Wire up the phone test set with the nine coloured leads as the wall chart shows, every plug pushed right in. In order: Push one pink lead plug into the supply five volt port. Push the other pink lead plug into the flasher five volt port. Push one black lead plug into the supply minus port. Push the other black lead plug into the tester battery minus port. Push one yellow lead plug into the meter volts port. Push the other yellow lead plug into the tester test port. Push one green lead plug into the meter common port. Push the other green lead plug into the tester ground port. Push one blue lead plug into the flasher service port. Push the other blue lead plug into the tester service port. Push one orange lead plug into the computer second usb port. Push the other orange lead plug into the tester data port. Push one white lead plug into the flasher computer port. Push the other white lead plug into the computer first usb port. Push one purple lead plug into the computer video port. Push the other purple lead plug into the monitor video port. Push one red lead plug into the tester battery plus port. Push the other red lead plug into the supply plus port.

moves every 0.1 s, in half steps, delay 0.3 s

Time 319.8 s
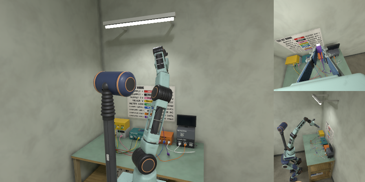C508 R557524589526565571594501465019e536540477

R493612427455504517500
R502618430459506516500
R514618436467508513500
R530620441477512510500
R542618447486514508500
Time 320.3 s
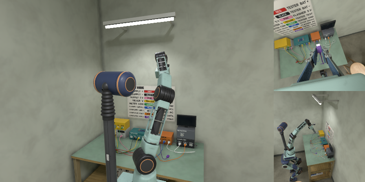C508 R555553572516590541592501462019e539540471

R554620455492514506500
R559616469495512504500e527510456
R564618488497510500500e534514476
R566616504499508498500e540518496
R570614522500504500500
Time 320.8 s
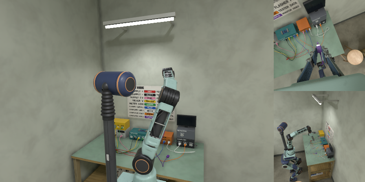C508 R566582560514595527588501452019e542540459

R571612533
R570612544502498499500
R568612551502496499500
R564610556502494499500
R561608559502492499500
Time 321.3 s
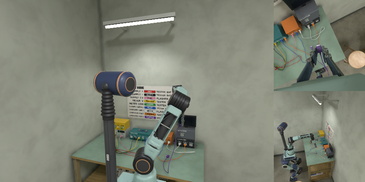C508 R584614564515596525585501448019e555546459

R556608563503492498500
R555608564503492498500
R550604565503490498500
R546602566502488499500
R542598564500488497500
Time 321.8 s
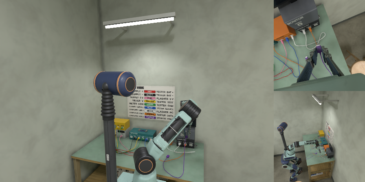C508 R601644579513596526588501453019e573563474

R539594566502488496500
R533576565503492498500
R530556561
R522534551
R518518542
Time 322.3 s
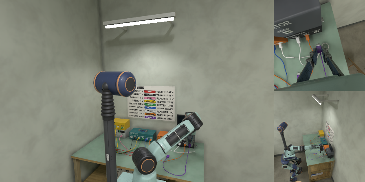C508 R613672598509596527593502463019e583590495

R511506524
R506500511
hold
hold
hold
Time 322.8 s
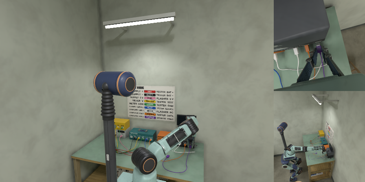C508 R617678606510595528593501463019e582598505

R503498500
R504496499
R504496502
R505498506
R503500510499500498500
R503500510
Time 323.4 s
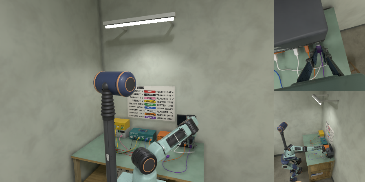C508 R618677606510595528593501463019e582599505

R503498513
R505498514
R507498515
R506498518
R509500521
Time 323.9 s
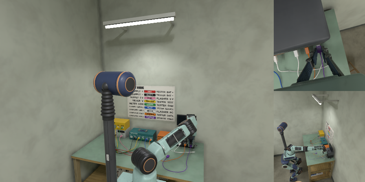C508 R619677608510596527593501463019e580601509

R510500523
R509500521
hold
hold
R507500515
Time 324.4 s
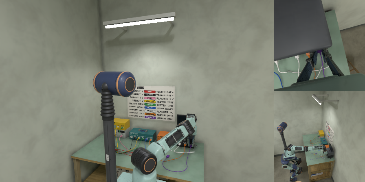C508 R619677609509596525593501463019e578603511

R506500511
R503500508
R502498503
R501498502
R501498502
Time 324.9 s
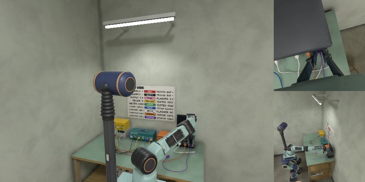C508 R619677609510596526593500463019e579602510

hold
hold
R501498502503500500510
hold
hold
hold
